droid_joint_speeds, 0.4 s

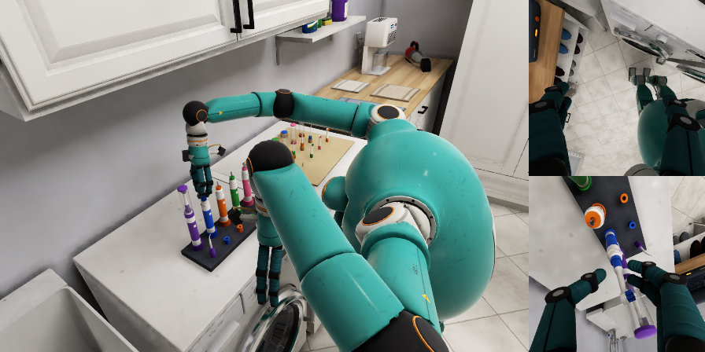R joints 108 32 -68 63 -80 88 98, 564 21 206, 3 22 -97, -74 66 13, 29, tips 0 -24 145, 12 23 146, -12 22 146. L joints 70 112 -20 136 -49 100 -34, 246 312 277, 0 1 -100, 0 -100 -1, 126, tips 0 75 145, 12 -74 147, -12 -74 147. Torso joints 465. Base. Camera 120 717 772, 27 -79 -55, -96 -27 -7

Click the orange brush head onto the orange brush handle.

[0.19, -0.01, 0.06, -0.17, 0.09, 0.19, -0.05, 0.77, 0.000, 0.000, 0.000, 0.000, 0.000, 0.000, 0.000, 0.000, 0.000, 0.00, 0.00, 0.00, 0.00, 0.00, 0.00, 0.00, 0.00, 0.000, 0.000, 0.000, 0.000, 0.000, 0.000, 0.000, 0.000, 0.000, 0.000, 0.000, 0.000, 0.000]
